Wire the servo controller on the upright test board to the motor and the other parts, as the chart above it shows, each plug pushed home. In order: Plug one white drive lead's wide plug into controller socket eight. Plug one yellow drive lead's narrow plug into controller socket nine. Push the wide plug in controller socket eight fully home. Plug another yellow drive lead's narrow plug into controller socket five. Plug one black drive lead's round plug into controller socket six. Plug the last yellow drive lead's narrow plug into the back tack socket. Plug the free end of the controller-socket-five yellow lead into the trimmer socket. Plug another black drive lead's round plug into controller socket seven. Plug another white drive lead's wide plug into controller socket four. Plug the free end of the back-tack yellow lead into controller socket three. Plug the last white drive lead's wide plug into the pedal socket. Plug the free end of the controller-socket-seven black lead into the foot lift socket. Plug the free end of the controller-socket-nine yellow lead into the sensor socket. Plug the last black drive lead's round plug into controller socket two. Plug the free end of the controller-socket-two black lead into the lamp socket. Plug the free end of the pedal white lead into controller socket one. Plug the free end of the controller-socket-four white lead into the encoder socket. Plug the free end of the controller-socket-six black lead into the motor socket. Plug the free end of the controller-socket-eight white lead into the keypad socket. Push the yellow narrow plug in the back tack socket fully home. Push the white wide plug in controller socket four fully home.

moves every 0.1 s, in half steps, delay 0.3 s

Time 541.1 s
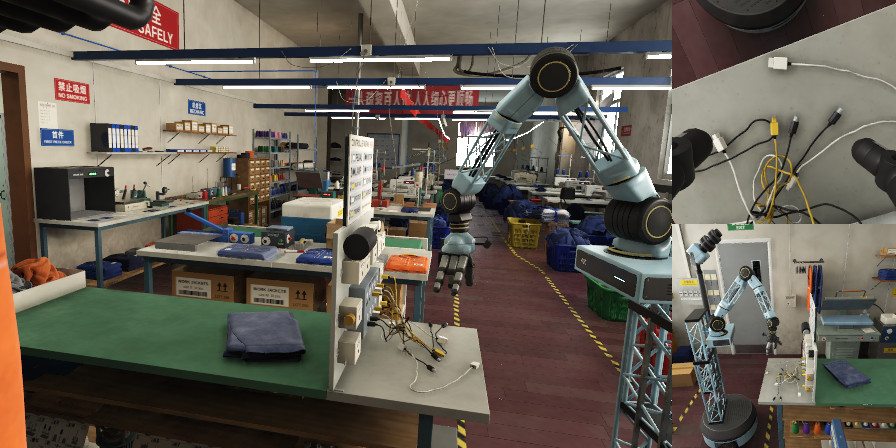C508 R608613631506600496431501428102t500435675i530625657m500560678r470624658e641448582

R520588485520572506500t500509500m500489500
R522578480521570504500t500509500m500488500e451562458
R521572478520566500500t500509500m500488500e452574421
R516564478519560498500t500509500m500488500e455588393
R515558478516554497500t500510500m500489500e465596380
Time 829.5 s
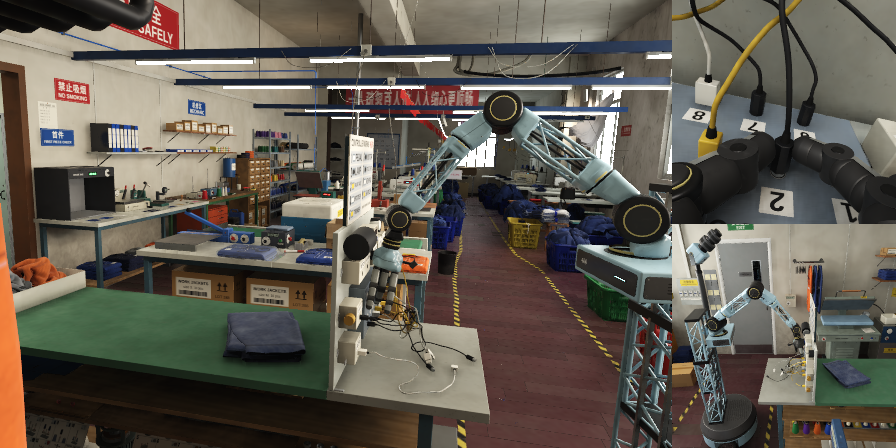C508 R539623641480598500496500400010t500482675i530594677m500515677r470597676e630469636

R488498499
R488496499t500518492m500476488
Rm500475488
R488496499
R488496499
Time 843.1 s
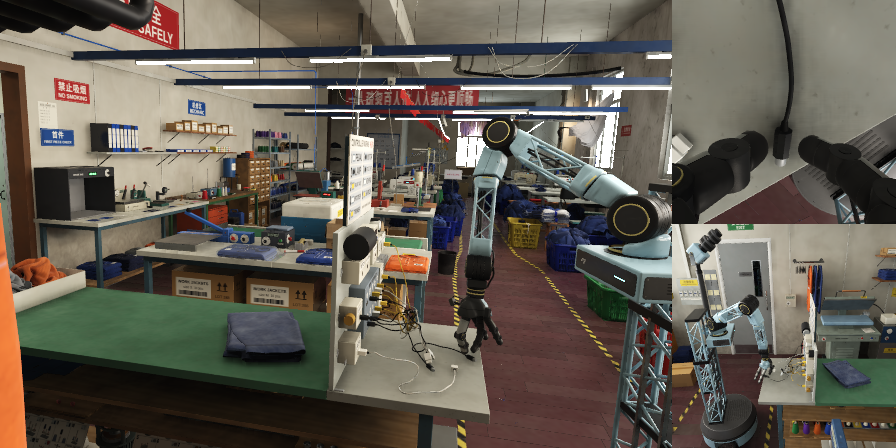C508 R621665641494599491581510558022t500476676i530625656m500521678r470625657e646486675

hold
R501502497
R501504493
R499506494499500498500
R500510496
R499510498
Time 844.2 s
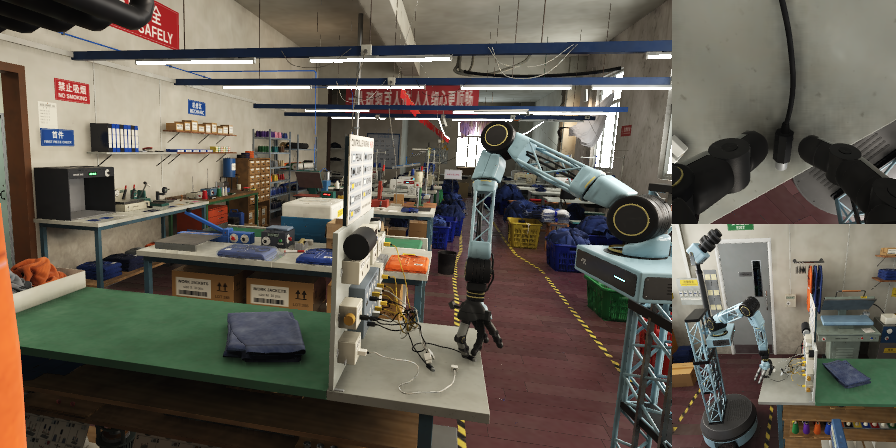C508 R621668640495599491581509558022t500476676i530625656m500521678r470625657e645489676

R499506498
R499504498
R500500500
hold
Rm500501501
hold
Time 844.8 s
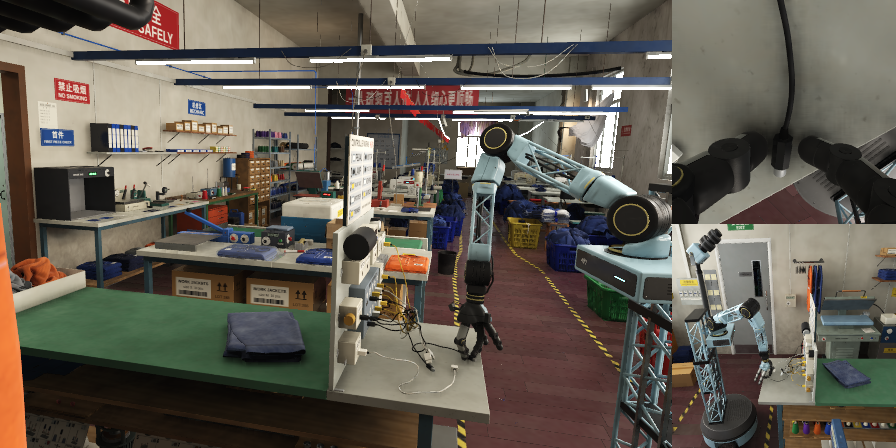C508 R621670640495599491581509558022t500476676i530625656m500521678r470625657e645491678

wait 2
R500506500
R500510500t500501500m500499500
R499510498t500505500m500496501
Rm500497501
Rt500505500
Rt500505500m500498501
Rt500502500
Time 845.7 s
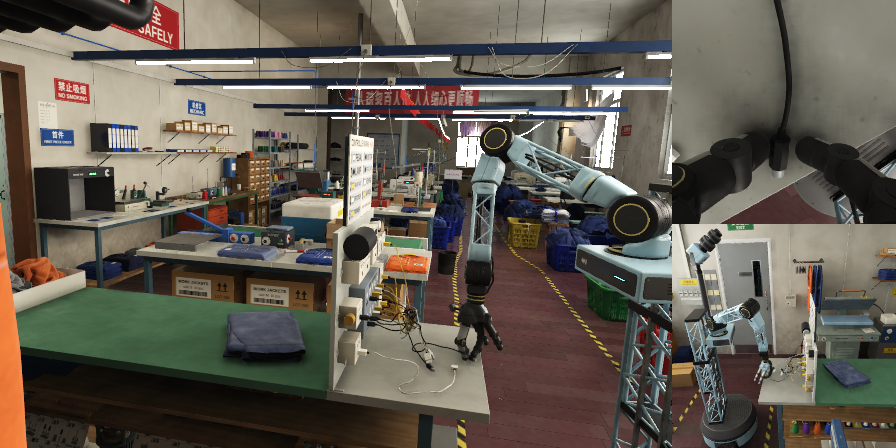C508 R621670640495600491581509558016t500478676i530625656m500518677r470625657e645492678

Ri500499501m500500501
Rt500506497i500495505m500493498r500495504
Rt500510496i500493506m500486495r500493506
Rt500511495i500493506m500485494r500493506
Rt500511496i500492506r500492506
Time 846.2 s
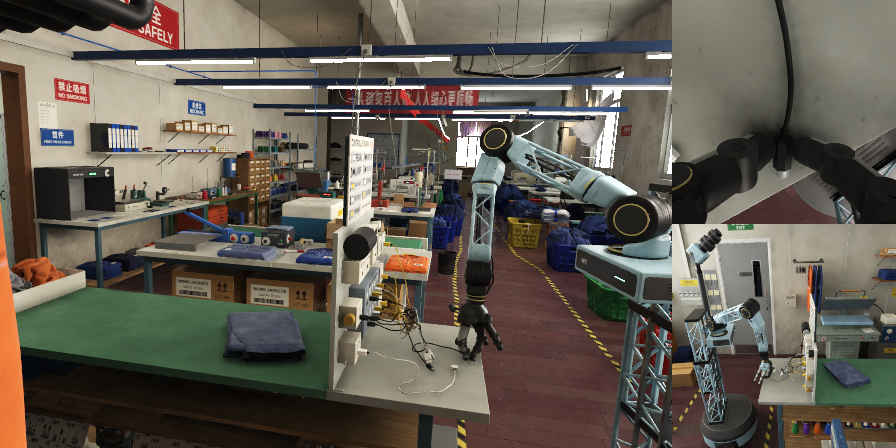C508 R621670640495600492581509558011t500482676i530624658m500516676r470624658e645492678

Ri500492506r500492506
Ri500492506r500492505
R499494498i500492505r500492505
R499484498i500492505r500492505
R500474500i500493504m500485494r500492505
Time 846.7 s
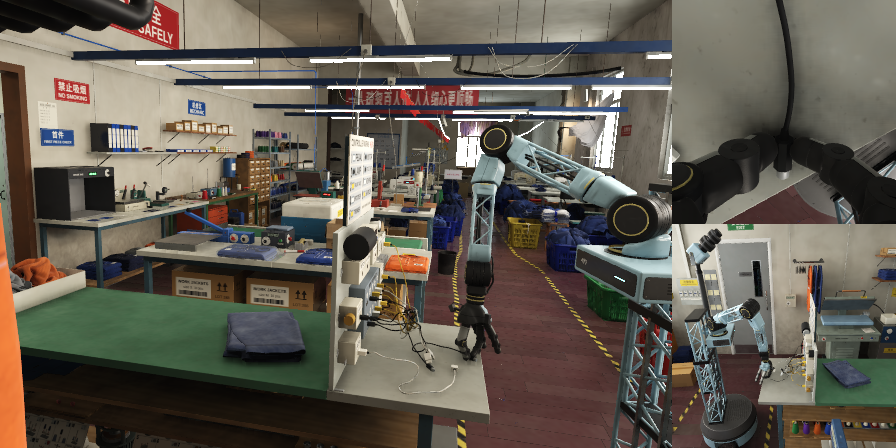C508 R621670640495600491581509558009t500483675i530613666m500515676r470613666e645492678

R500466500i500493504r500492505
R498460501m500484494r500492504
R500458500
R500472500i500497501r500496502
R500490500500500500500
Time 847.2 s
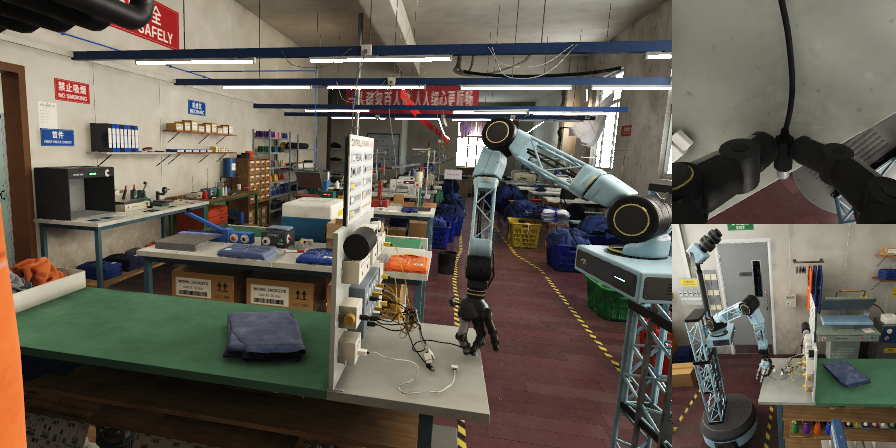C508 R621664640495599491581509558009t500483675i530602673m500515676r470601674e645486674

Ri500497501r500498501
Ri500497501
hold
R498500496
R495498489499504498500
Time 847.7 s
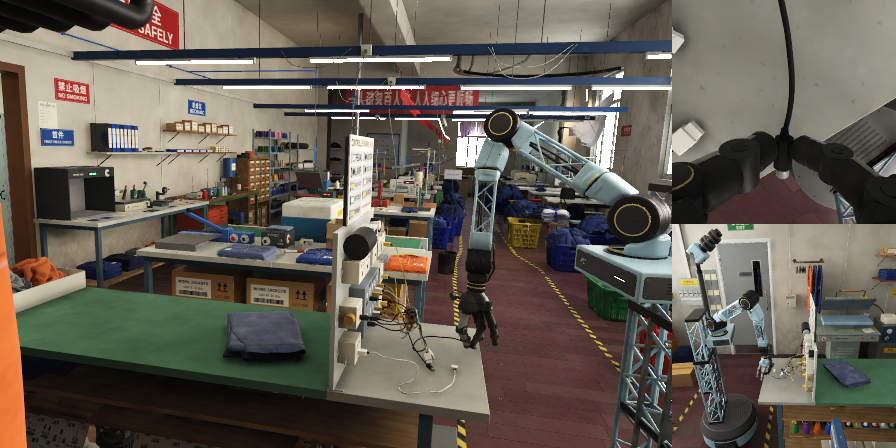C508 R621660640495599491581509558008t500483675i530597675m500515676r470595676e645479668

R489496481499506494500e461486445
R485496476501506493500e451484428
R482496475502506495500e463490446
R486496478501506493500e488502488
R484494474499508492500e507510521
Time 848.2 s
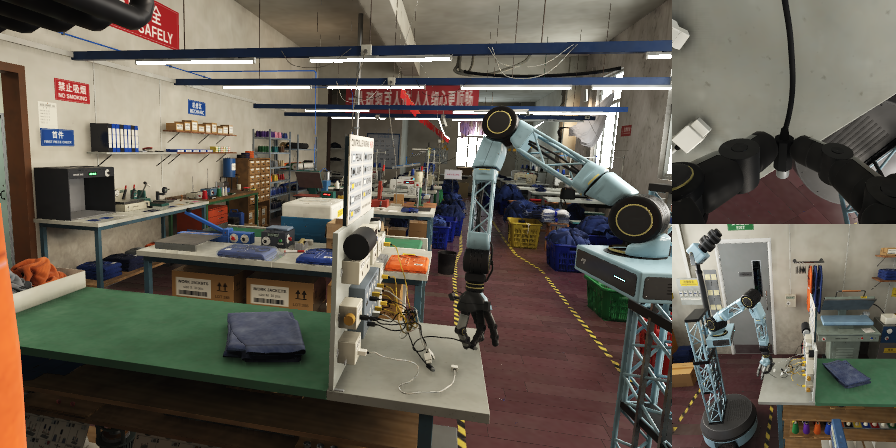C508 R619659637497600491583507555008t500483675i530595676m500515676r470595676e641478663

R476494460498510490500e510518528
R468494453498514490500e498520516
R463496451499514492500e487518501
R462500453500514496500e479518492
R463502455500514496500e477518486
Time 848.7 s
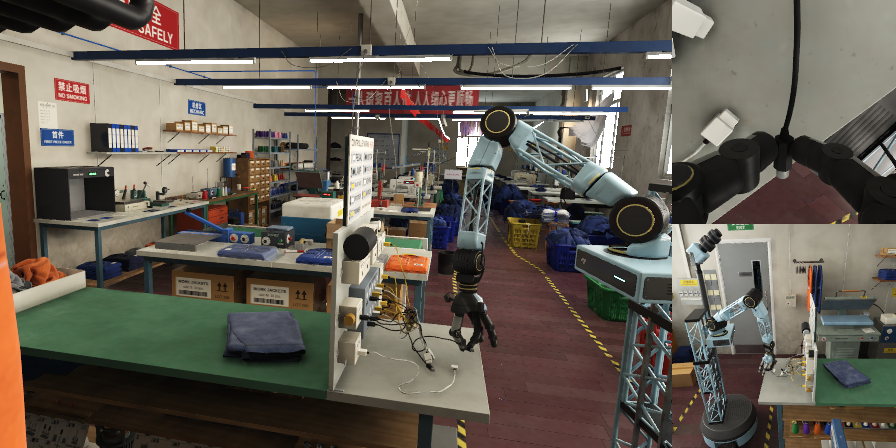C508 R613657627505599491588500547008t500483675i530595676m500515676r470595676e637479660

R466502462499512498500
R476502471499508498500
R486500484499506498500
hold
hold
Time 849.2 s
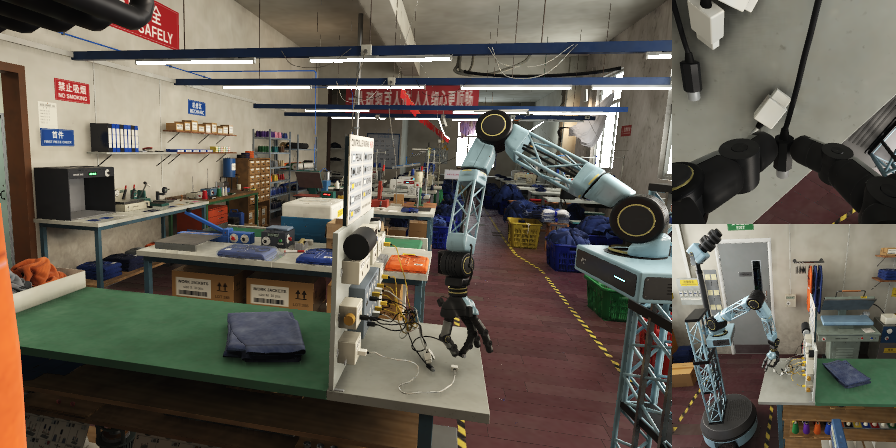C508 R604658616507599490593497537008t500483675i530595676m500515676r470595676e632483657

R500500500
hold
R498504501t500515493i500501500m500477489r500501499
R495514504498500496500t500519491m500471485
R493524505496500495500t500520491i500499500m500470485
R492530508496500495500t500520491m500470484
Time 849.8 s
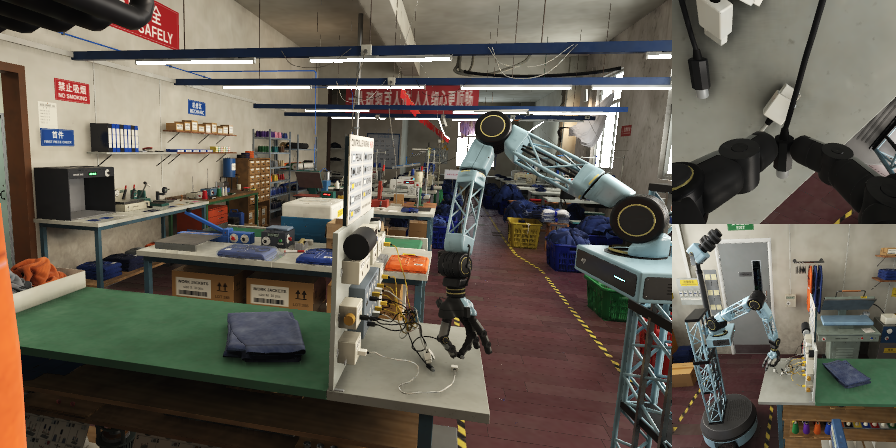C508 R603658616508599490593496535008t500483675i530595676m500515676r470595676e632483657

R494530507498500495500r500499501
R496524502
R499516498
R500510500
R500506500t500511496m500483493
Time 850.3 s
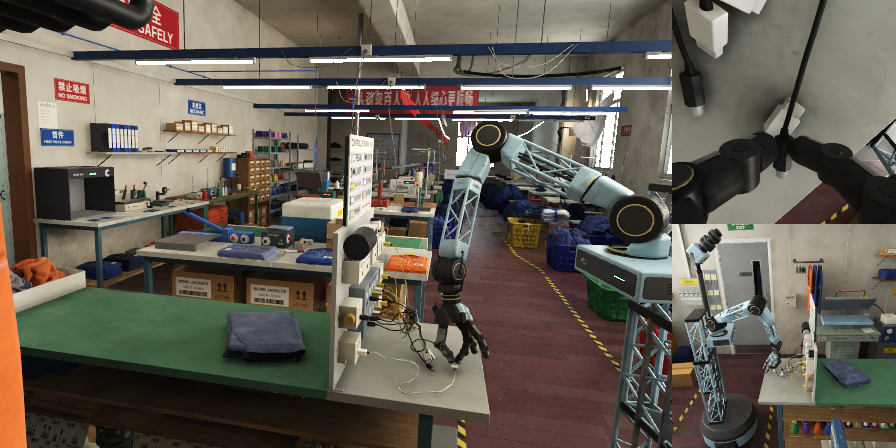C508 R602664617512598487593493535007t500483675i530594676m500514676r470595676e630493664

R500506500t500501500m500498500
R500506500t500499500m500501500
R501508502r500501500
R501510502500496500500
R501508502500488500500
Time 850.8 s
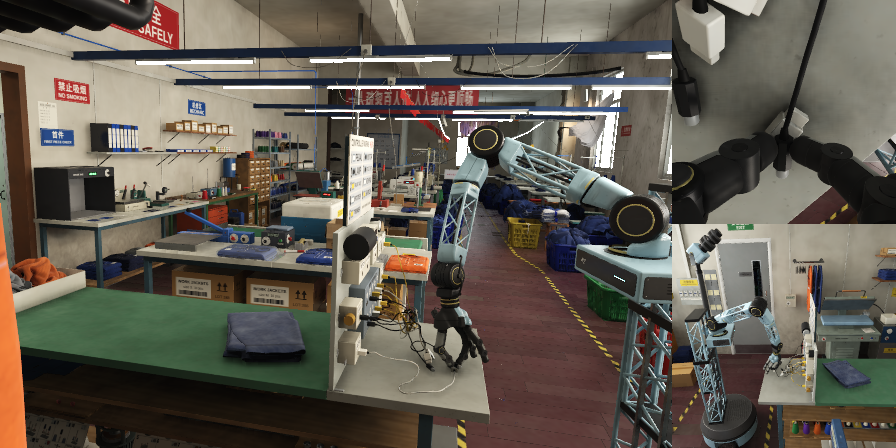C508 R602667617512598487593493536009t500483675i530594676m500515677r470594677e629495663

R500508500500484500500t500499500i500502499r500501499
hold
Rt500505498i500528483m500494498r500527482
Rt500514495i500521488m500482493r500521488
Rt500521491i500507496m500471486r500507496
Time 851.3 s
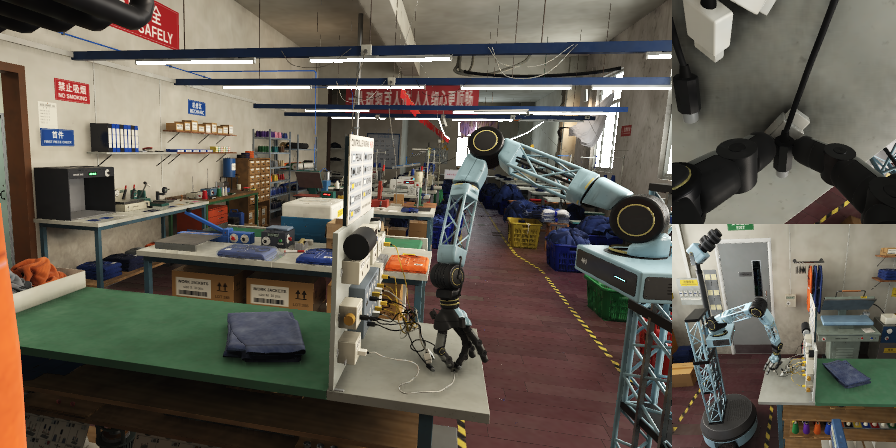C508 R602667617513598488591493542012t500482675i530595676m500516676r470596676e629496663

R501506502i500492505r500492505
Rr500492505
Ri500492505r500492505
R501504502i500492505r500492505
R503498501i500492505r500492505
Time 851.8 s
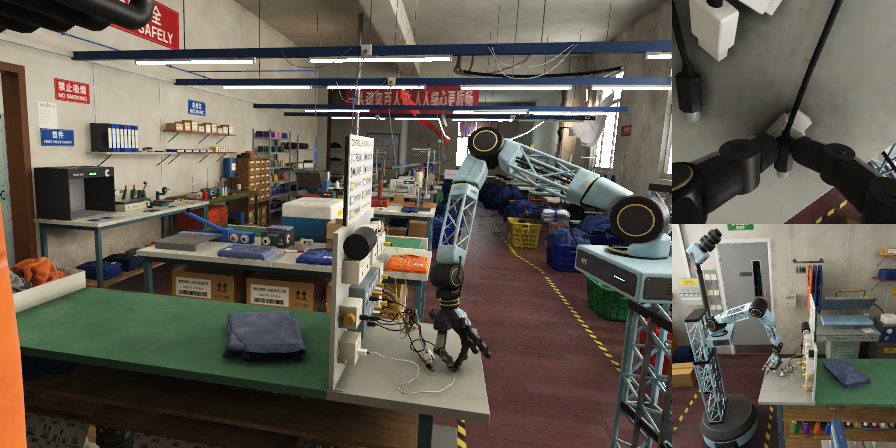C508 R602667617513598488590494543008t500484674i530609668m500515675r470609669e629496664

R502488499i500493504r500494503
R502474499
R500472500
R500484500r500498501
hold
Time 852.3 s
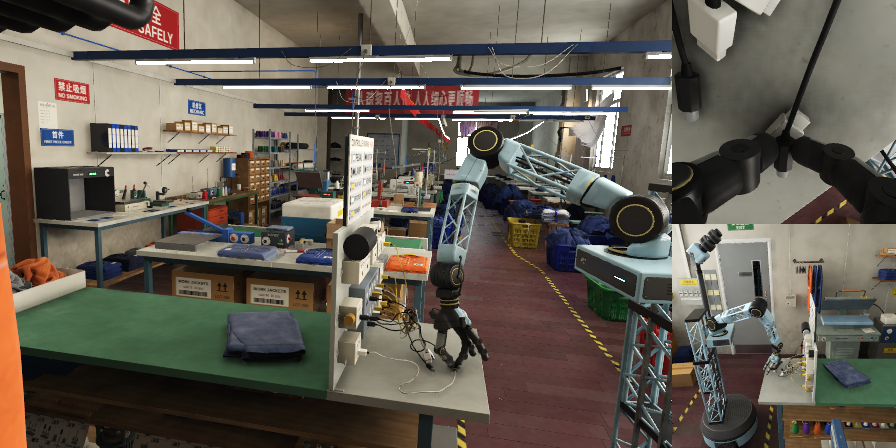C508 R602666617513598488590493543008t500484674i530599675m500515676r470599675e630494664

hold
hold
R501508502500504500500
R499516503499506498500
R501520502
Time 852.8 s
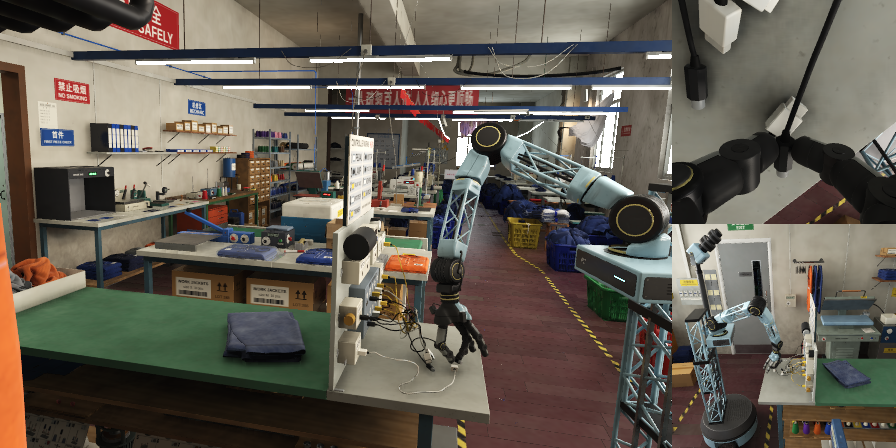C508 R602663617513598488590493543008t500484674i530597676m500515676r470596676e631492664

R501518502498502501500
R500514500
R500508500t500514494i500499500m500478490r500499500
R500506500t500505498m500492497
Rt500501500i500501500m500499500r500501500
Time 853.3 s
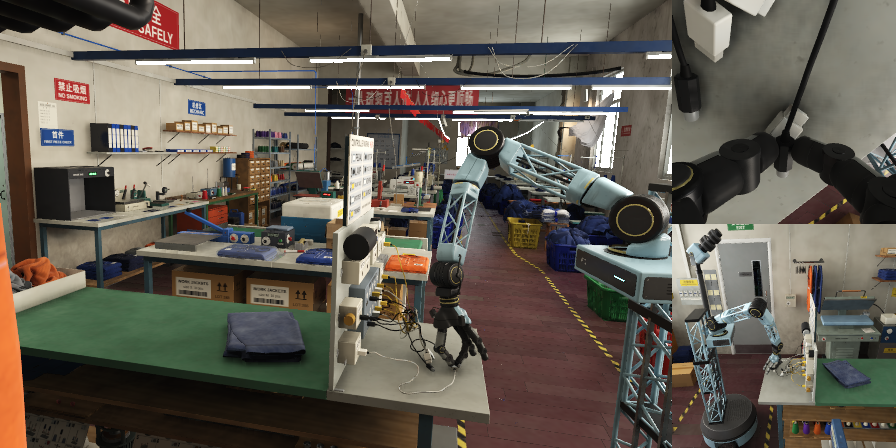C508 R602667617513598487591493540008t500484674i530597676m500515676r470596676e630496665

R502508499t500501500i500501500m500499500r500501500
R502510499502498499500t500501500
R502510499502490499500
R502510499500482500500
Rt500500501i500526482m500502502r500527482
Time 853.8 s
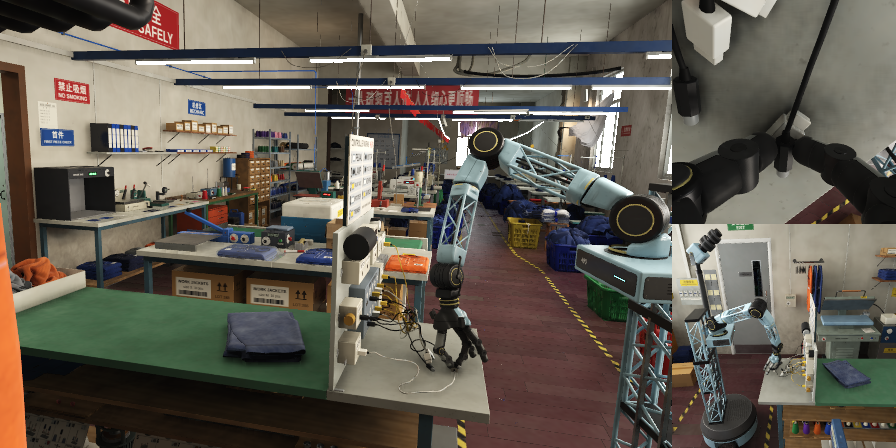C508 R602667617513598487591494540010t500483675i530598676m500516675r470597676e630496665

Rt500504499i500522485m500496500r500523485
Rt500511496i500512492m500486495r500512492
Rt500518492i500494504m500475489r500495503
Rt500519491m500472487r500492506
Ri500492505m500472487r500492505
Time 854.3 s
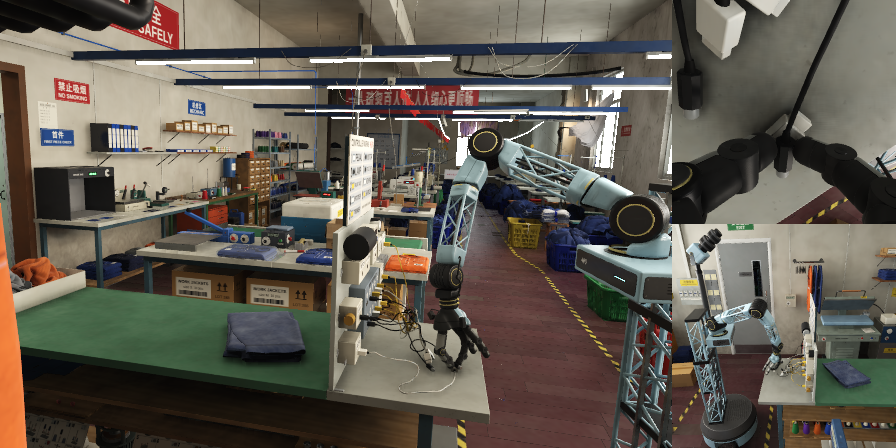C508 R602667617514598489588493547010t500483675i530617663m500517675r470617663e630497665

Ri500492505r500492505
R500508500i500492505r500492505
R500504500i500492505r500492505
R502496499i500491504r500492504
R502482499500498500500
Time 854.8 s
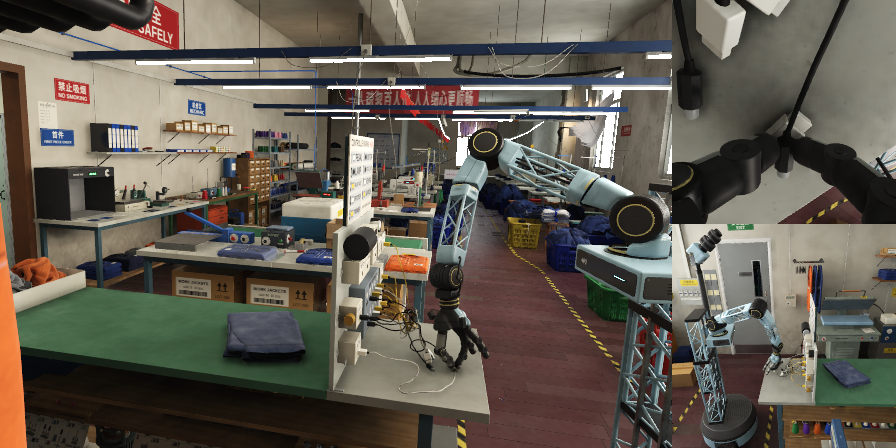C508 R602667617514598489588493547008t500485674i530607669m500516675r470607670e630497665

R500470500i500495502
R500478500r500497501
R500492500
hold
hold
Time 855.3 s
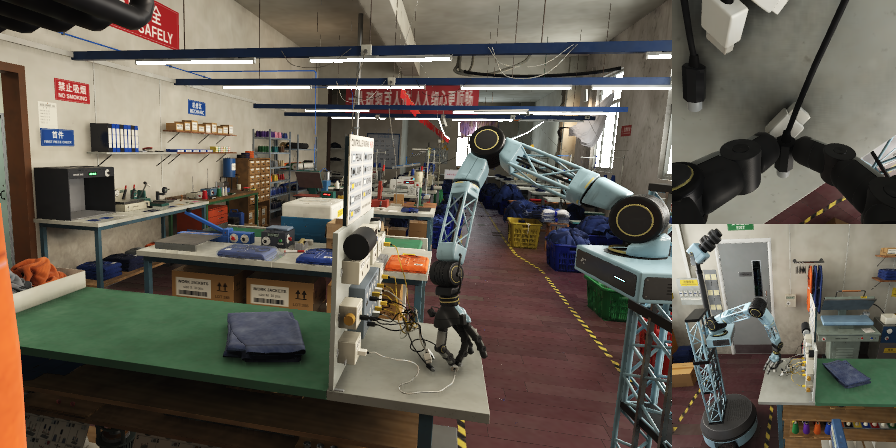C508 R602664617514598489587493548008t500485674i530596675m500516675r470597675e631494665

hold
R499504507498504501500
R499510513499508503500
R498512516498510505500
R499512512498510505500
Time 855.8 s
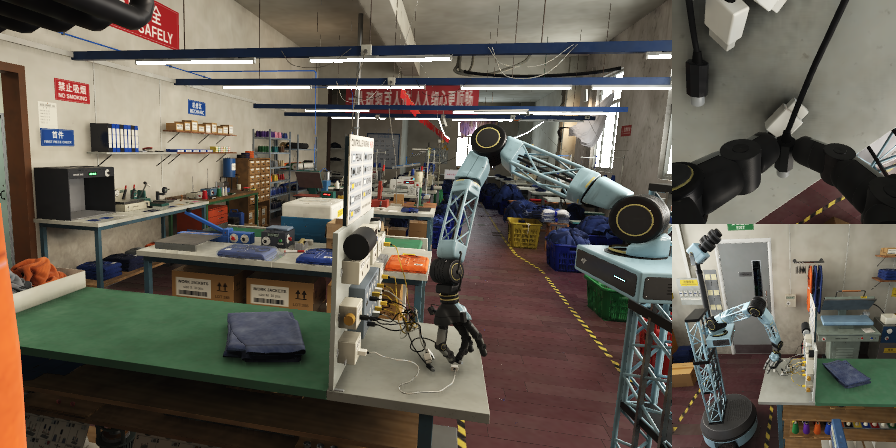C508 R602663617514598488587493548008t500485674i530595676m500516675r470595676e632494666

R499512507
R500510504500502500500t500514494m500478490
Rt500505498m500492497
Rt500499500m500500501
R502504499m500501500
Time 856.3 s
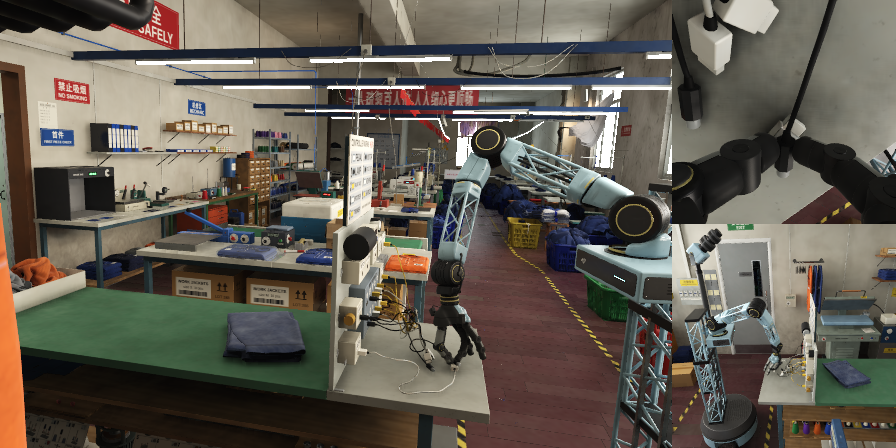C508 R601666620510599486591497542008t500485674i530595676m500516675r470595676e633496668

R499508498
Rm500499499
R500502500
Ri500530481m500499500r500530481
Rt500509497i500525486m500486495r500525485
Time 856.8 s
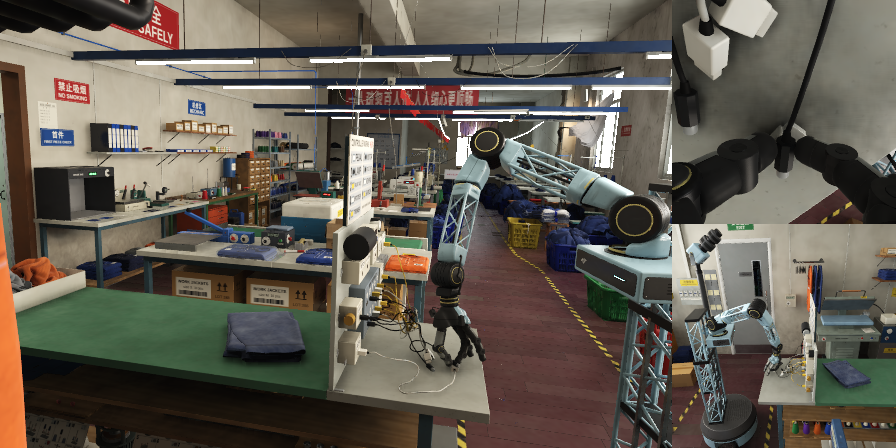C508 R601667620510599486591496542012t500483674i530595676m500518676r470595676e632496668

Rt500516493i500510494m500475489r500510494
Rt500519491i500493505m500471486r500493505
Rt500519491
Ri500492505r500492505
Ri500492505r500492505
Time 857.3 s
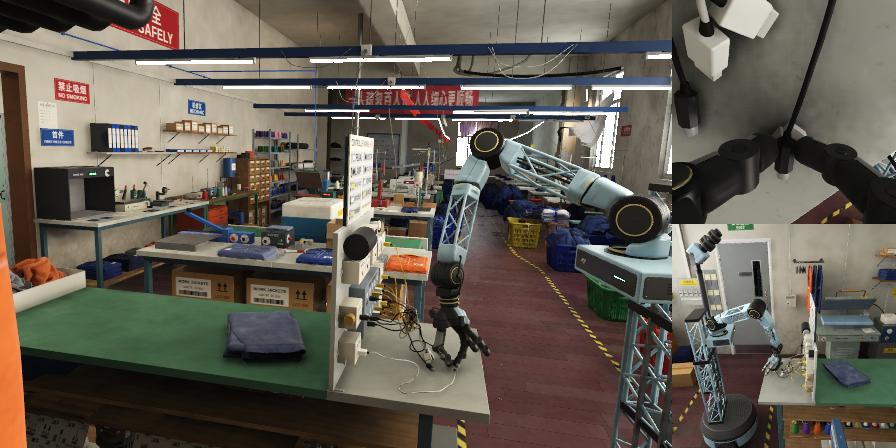C508 R601668621510599486591496542010t500484674i530617663m500517676r470617663e632496668

R500494500i500492505r500492505
R500488500i500493504r500493504
R502476499
R502470499
R498478501i500498501r500497501
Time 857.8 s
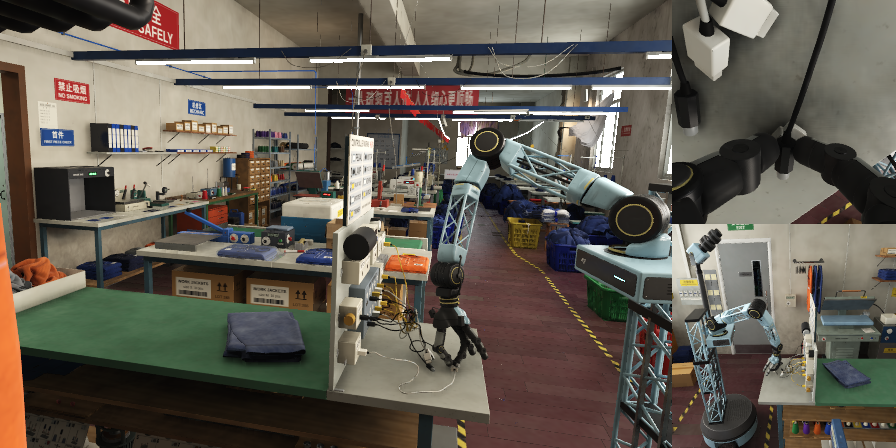C508 R601667620510599486591496541009t500484674i530603673m500516676r470603673e633496668

R498492501
Ri500498501r500497501
Rr500497501
hold
R502502499
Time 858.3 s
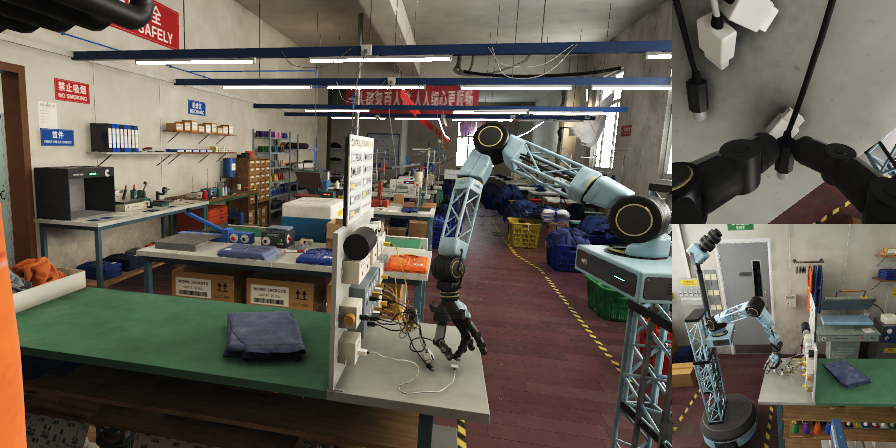C508 R601662620510599486591496542009t500484674i530599675m500516676r470597675e635492668

R502510499e492502492
R502516499
R502520499
R502518499
R500512500
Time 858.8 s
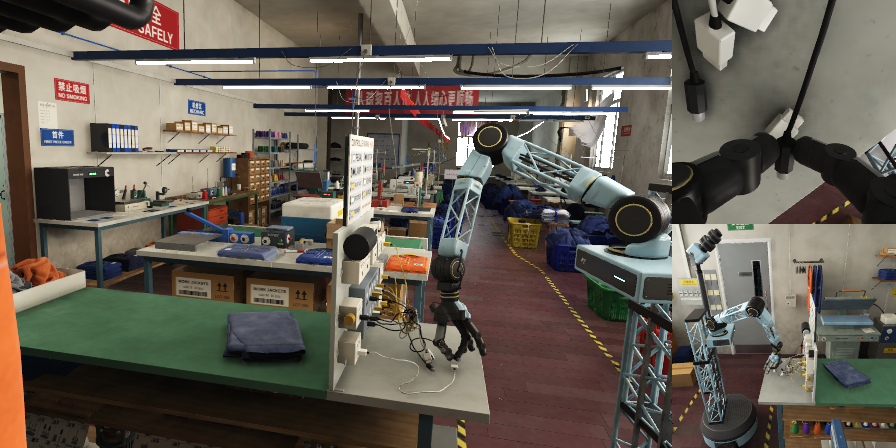C508 R602663620510599486591496542009t500484674i530598675m500516676r470595676e634493667

R498506501t500511496i500499500m500482493
R500502500t500502499i500499500m500497499
Rt500499500i500501500m500501500
Ri500501500
R500500500t500499500
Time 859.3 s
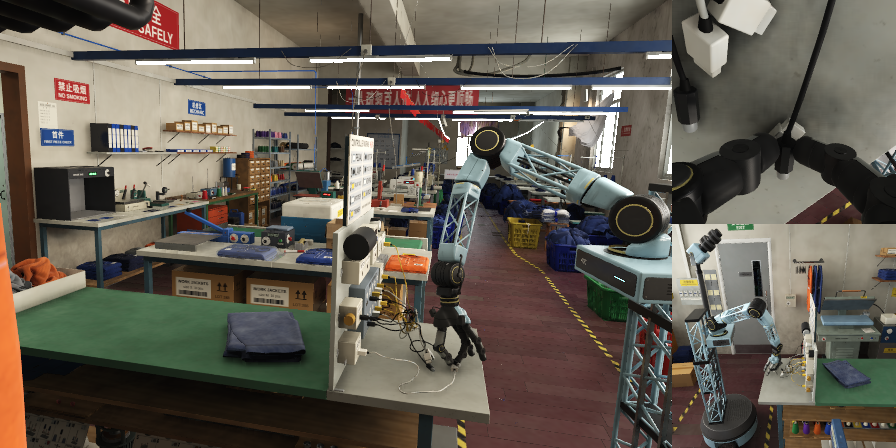C508 R602667620510599486591496541009t500484674i530597676m500516676r470595676e632495667

Rm500500499
R500502500
R500504500
R500506500t500500499m500499500
hold
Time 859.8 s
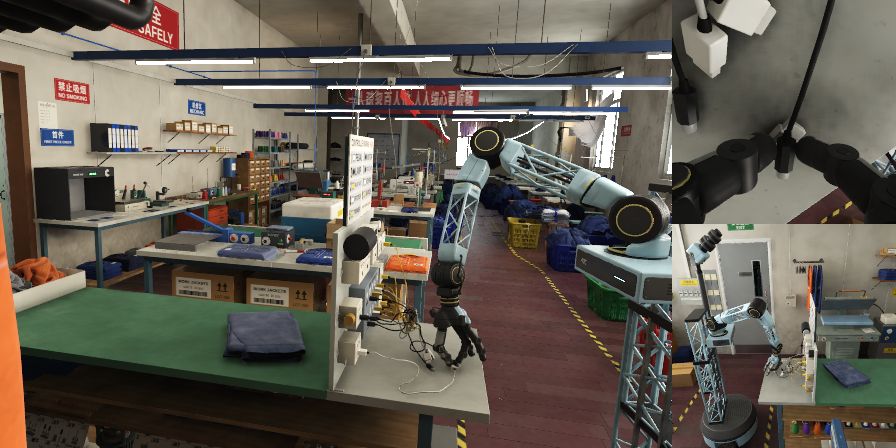C508 R602667620510599486591496542014t500482674i530598675m500519676r470595676e632496667

hold
hold
hold
hold
R500502500t500499501i500526482r500530481
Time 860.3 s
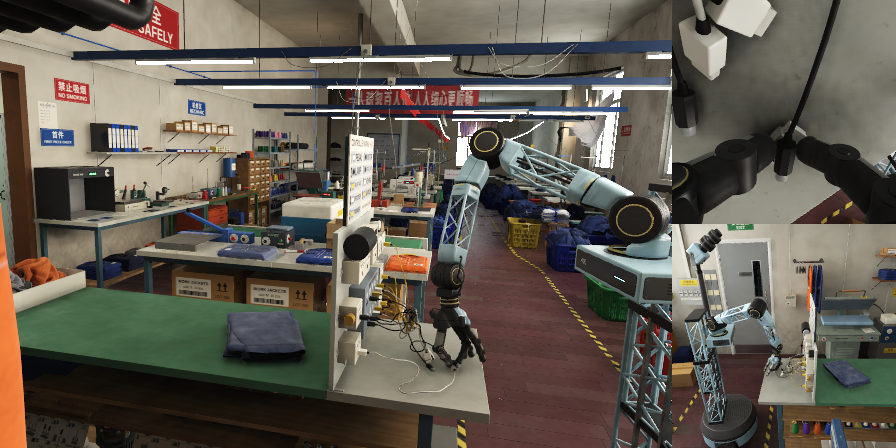C508 R602668620510599486591496542014t500482674i530598675m500519676r470595676e632496667

Rt500507498i500521486m500487496r500525485
Rt500515494i500508495m500476490r500510494
Rt500517493i500492505m500474489r500494504
Rt500513495i500492506m500480492r500492506
Rt500514494i500492505m500479491r500492505
Rt500516493i500492505m500476489r500492505
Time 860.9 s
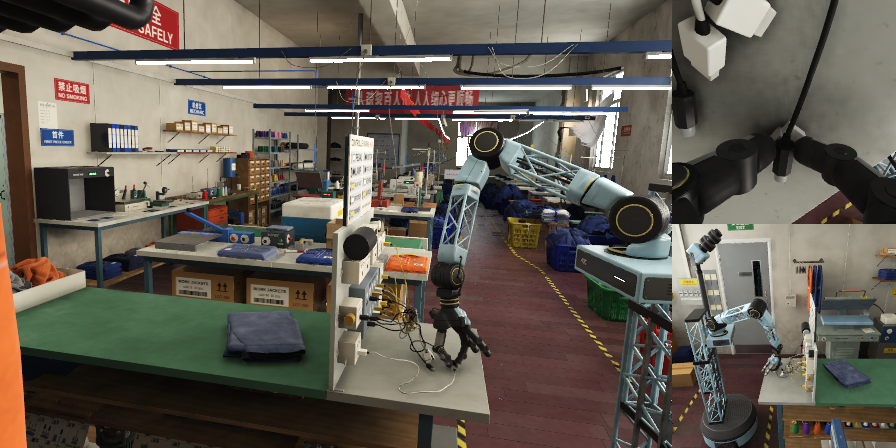C508 R602668620510599486591496542010t500483674i530615665m500516675r470615665e631496667

R499496498i500492505r500492504
R499488498i500493504m500475489r500493504
R502476499r500493503
R501470502r500494503
R500478500
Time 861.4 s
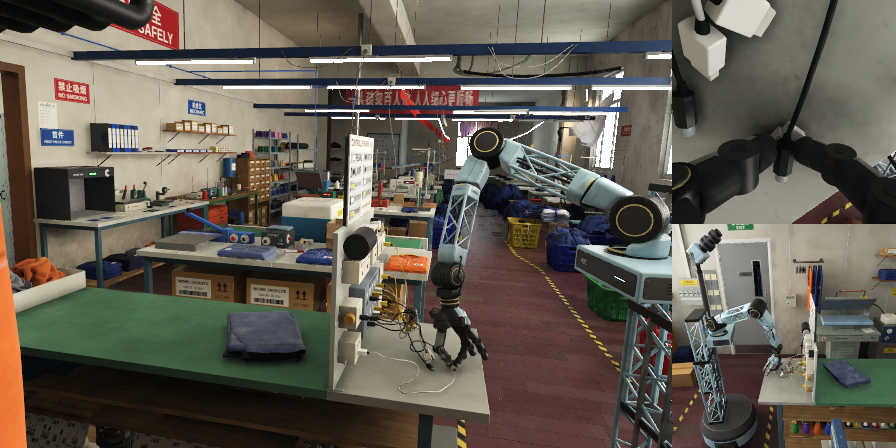C508 R602667620510599486591496541010t500484674i530602673m500516676r470603673e632496667

R500492500i500498501r500497501
hold
hold
hold
R504494505503498501500
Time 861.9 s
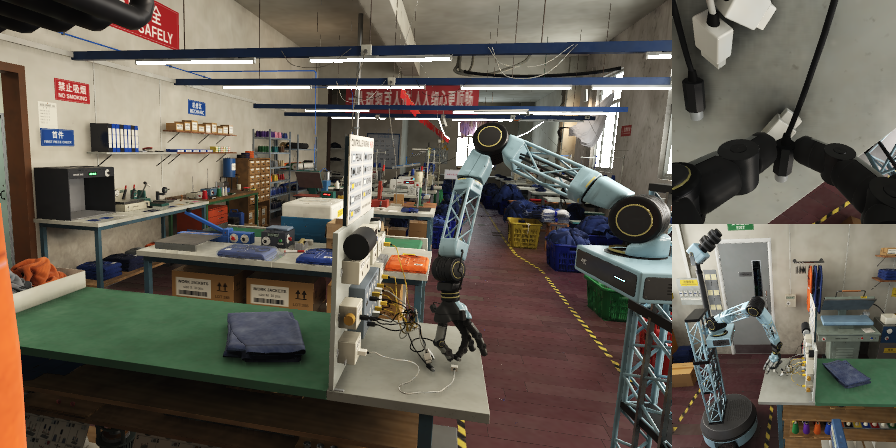C508 R602663620510599486591496542010t500483674i530598675m500516676r470595676e634492667

R512486512507492501500
R523474523513486501500
R532466532520480502500
R536458537525476502500t500517493i500499500m500474488
R538456538525472502500t500518492m500472487
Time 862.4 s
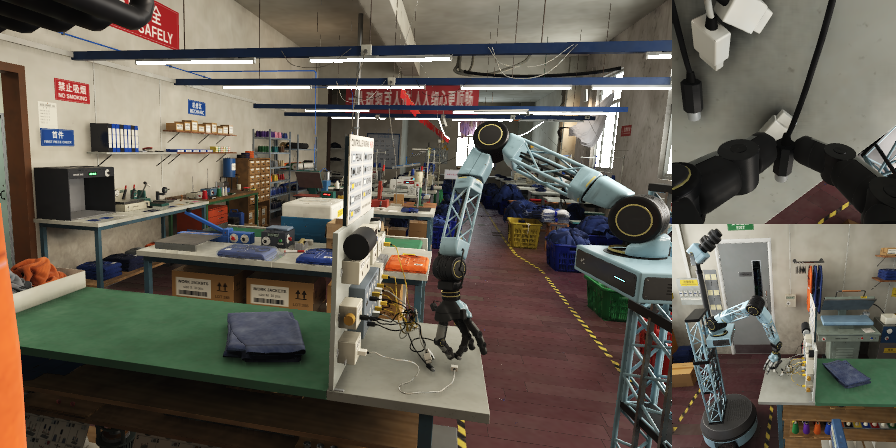C508 R603661622510599489590496544010t500483674i530598676m500516676r470595676e634490666

R535458539521464504500t500519492i500499500
R528462540517454504500i500498501
R519464540511438504500
R512468538505426502500
R508468538503422501500
